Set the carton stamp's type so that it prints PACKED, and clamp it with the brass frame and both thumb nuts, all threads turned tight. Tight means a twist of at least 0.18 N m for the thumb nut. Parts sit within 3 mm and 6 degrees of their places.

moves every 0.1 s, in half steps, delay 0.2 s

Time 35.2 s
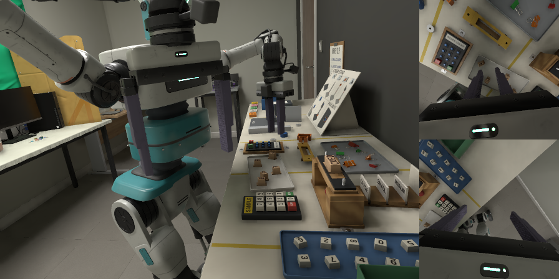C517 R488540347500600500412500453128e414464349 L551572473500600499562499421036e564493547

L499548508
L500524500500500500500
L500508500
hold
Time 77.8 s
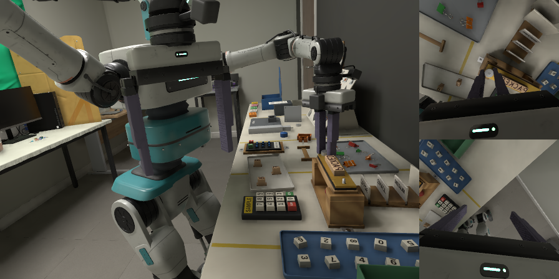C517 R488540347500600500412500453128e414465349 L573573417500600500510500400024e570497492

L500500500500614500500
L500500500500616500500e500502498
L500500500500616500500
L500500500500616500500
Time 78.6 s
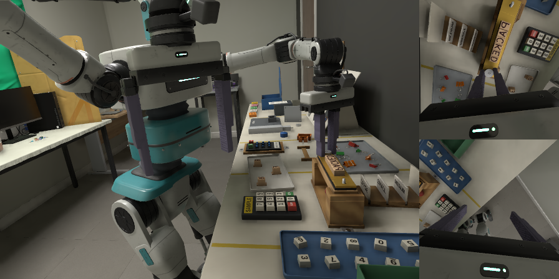C517 R488540347500600500412500453128e414465350 L573573418500600500400500507024e571500492

L500500500500616500500
L500500500500616500500
L500500500500616500500
L500500500500616500500e500502498
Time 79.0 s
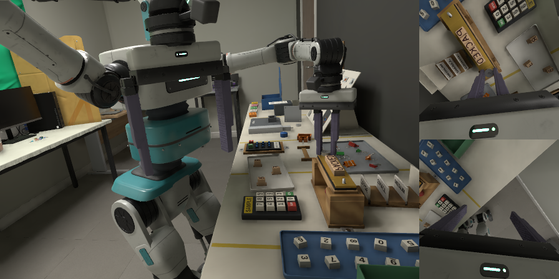C517 R488540347500600500412500453128e414465350 L573573418500600500432500574024e571502493

L500500500500616500500
L500500500500616500500
L500500500500614500500e500502498
L500500500500614500500
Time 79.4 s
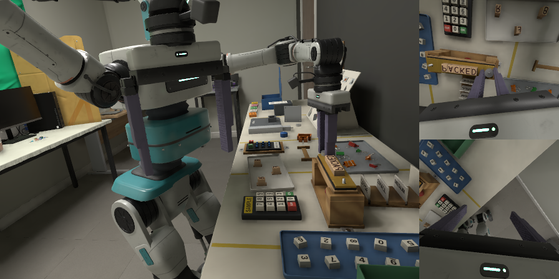C517 R488540347500600500412500453128e414465350 L573573417500600500513500599024e571503493

L500500500500616500500
L500500502500616500500e500500498
L500500502500608500510
L500500502500570500500
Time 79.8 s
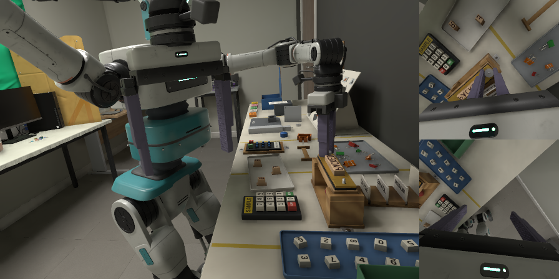C517 R488540347500600500412500453128e414464349 L573573417500600500584500554024e571503493

L500500502500528500500
hold
hold
hold
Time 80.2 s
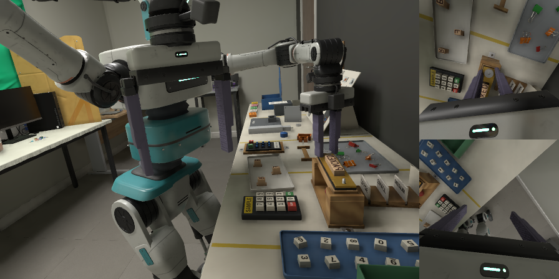C517 R488540347500600500412500453128e414465349 L573573418500600500597500525034e571504493

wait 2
L500500498500452500500
L500500498500402500500e499492494
L500500500500386500500
L500498500500384500500
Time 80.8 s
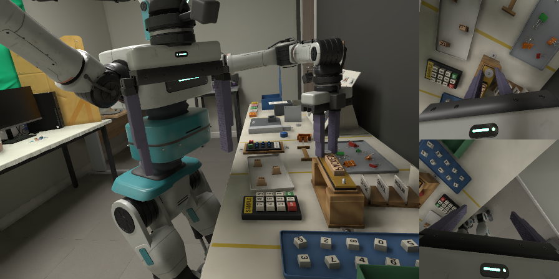C517 R488540347500600500412500453128e414465349 L573573417500600500575500566034e571503493

L500500500500384500500
L500500500500384500500e500494500
L500500500500384500500
L500500500500384500500
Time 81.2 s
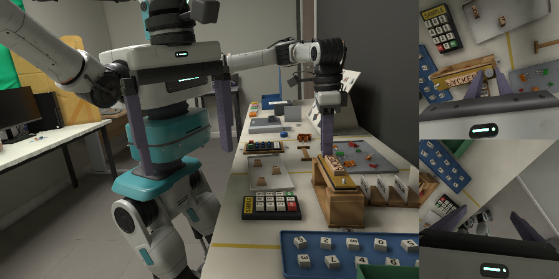C517 R488540347500600500412500453128e414464349 L573572417500600500498500600034e571503493

L500502500502384500500e498494500
L500500500502384500500
L500498500500384500500
L500500500500384500500e500492504
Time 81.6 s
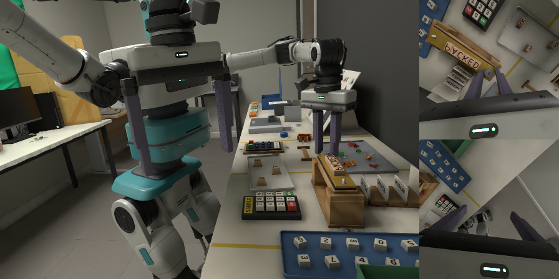C517 R488540347500600500412500453128e414465349 L573573417500600500429500571034e571502492

L500500502500384500500
L500500500500384500500
L500500500500384500500e498490496
L500500500500384500500
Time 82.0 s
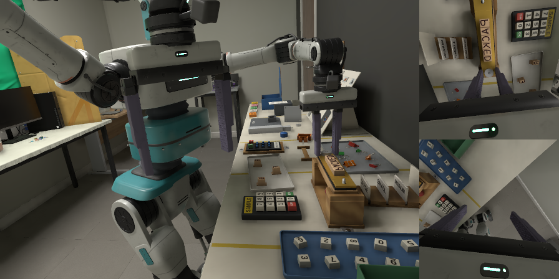C517 R488540347500600500412500453128e414464349 L573573418500600500400500491034e571501493

L500498500500384500500
L500500500500384500500
L500502500500384500500e498492496
L500500500500384500500
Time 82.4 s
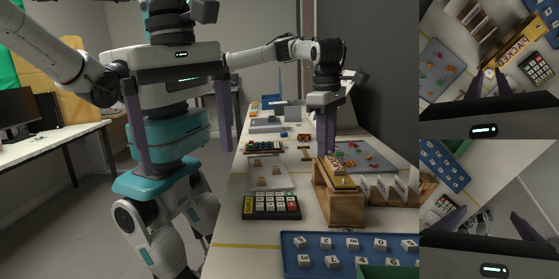C517 R488540347500600500412500453128e414465349 L573573418500600500453500412034e571499492

L500498500500384500500
L500500500500384500500e498490498
L500500500500384500500
L500500500500384500500
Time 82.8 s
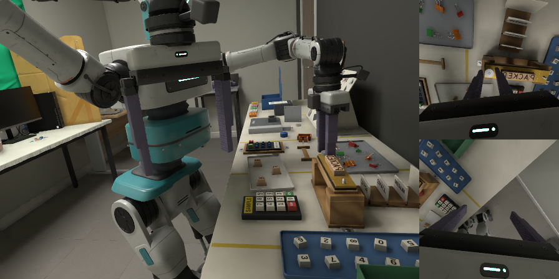C517 R489540347500600500412500453128e414464349 L573573418500600501537500407034e570497492

L500500500500384500500e498490500
L500500500500392500479
L500500500500434500500
L500500500500488500500
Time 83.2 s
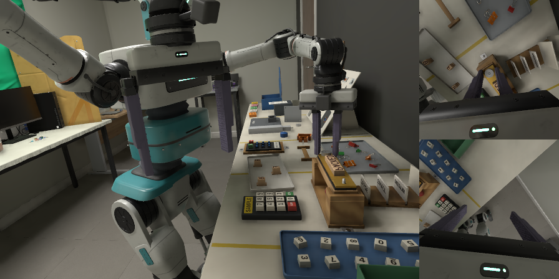C517 R488540347500600500412500453128e414464349 L573573418500600501590501457034e570495492

L500500500500548500500
L500500500500592500500e502506504
L500500500500612500500
L500500500500616500500e502506504
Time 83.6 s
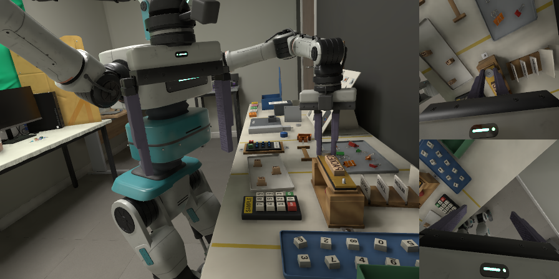C517 R488540347500600500412500453128e414464349 L573573418500600501576501435024e570496492

L500500500500616500500
L500500500500616500500
L500500500500616500500e500502500
L500500500500614500500
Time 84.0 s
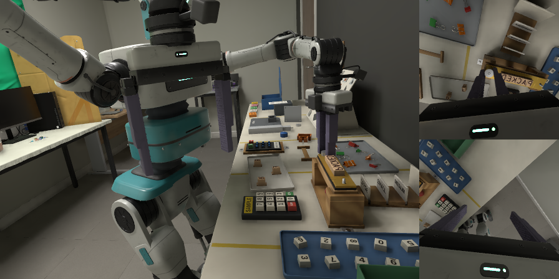C517 R488540347500600500412500453128e414464349 L573573417500600500488500401024e570499492

L500500500500614500500
L500500500500616500500
L500500500500616500500e500502498
L500500502502616500500
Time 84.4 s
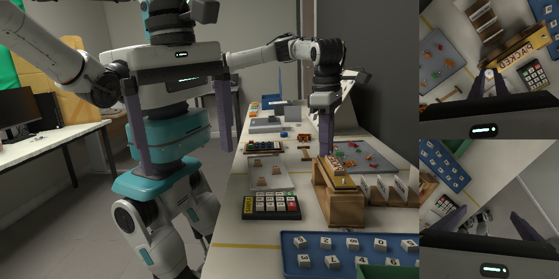C517 R488540347500600500412500453128e414465349 L573573417500600500416500445024e571500492

L500500502502616500500
L500500500500614500500e500502498
L500500500500614500500
L500500500500616500500
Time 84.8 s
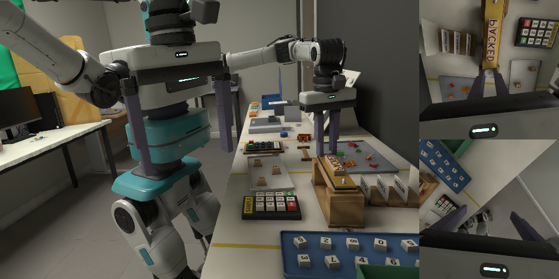C517 R488540347500600500412500453128e414465349 L573573417500600500404500528024e571501492

L500500500500616500500
L500500500500616500500e500500498
L500500500500616500500
L500500500500616500500
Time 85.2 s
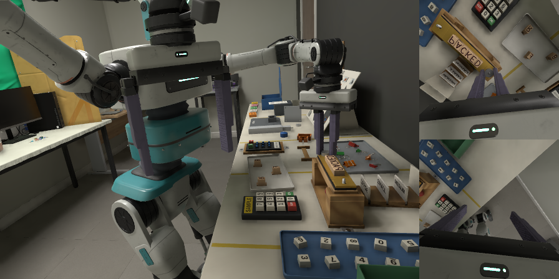C517 R488540347500600500412500453128e414464349 L573573417500600500450500587024e571502492

L500500500500614500500
L500500500500614500500e500500500
L500500500500616500500
L500500500500616500500
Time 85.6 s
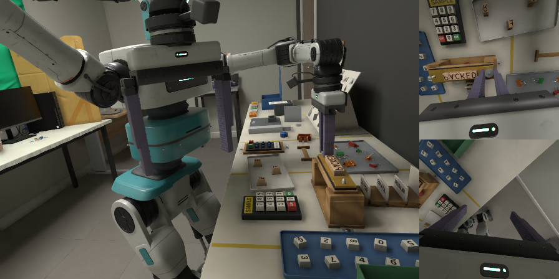C517 R488540347500600500412500453128e414465349 L573573417500600500534500594024e571503493

L500500500502616500500e500504500
L500500500502608500510
L500500500500570500500
L500500500500528500500
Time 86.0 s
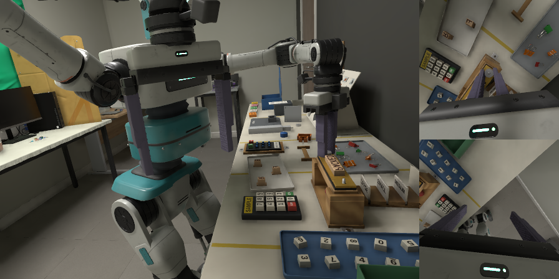C517 R488540347500600500412500453128e414464349 L573573417500600500595500530024e571504492

hold
hold
hold
hold
L500500500500454500500e500494502
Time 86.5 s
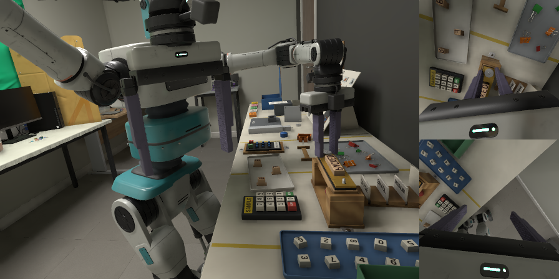C517 R488540347500600500412500453128e414464349 L573573417500600500597500525034e571504492

L500500500500408500500
L500500500500392500500
L500500500500392500500e500496502
L500500500500392500500
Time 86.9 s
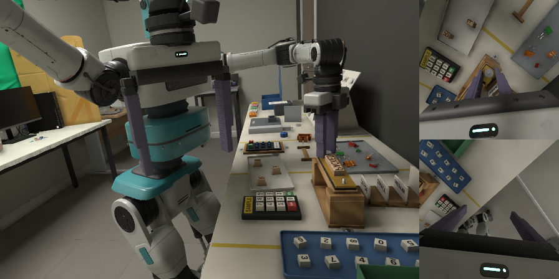C517 R488540347500600500412500453128e414464349 L573573418500600500563500578034e571504492

L500498500500390498500e498492498
L500500500500390500500
L500500500500392500500
L500498500500392500500e500492500
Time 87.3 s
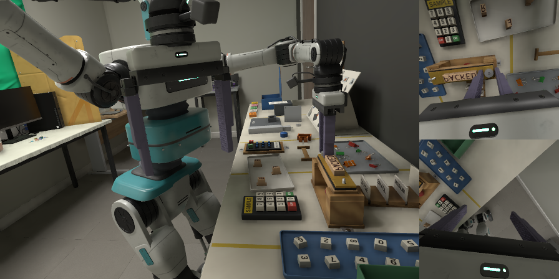C517 R488540347500600500412500453128e414465350 L573573417500600500496500600034e571503492

L500500500500392500500
L500500500500390500500
L500502500500390500500e500494502
L500500500500392500500
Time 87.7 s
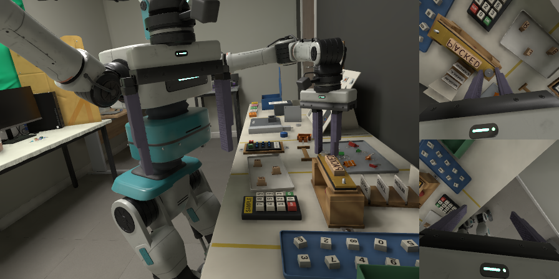C517 R488540347500600500412500453128e414464349 L573573417500600500417500556034e571502493

L500500500500392500500
L500500500500390500500e498494496
L500500500500390500500
L500500500500392500500
